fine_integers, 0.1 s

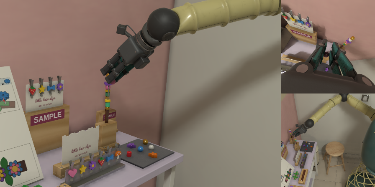R 865 243 241, 66 30 -69, 42 -91 0, 17. Camera -65 674 435, 84 -49 -24, -48 -87 8
86452,24255,24145,-26794,-5856,-11458,1728

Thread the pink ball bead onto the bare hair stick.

87452,24365,24020,-26794,-5855,-11453,1168
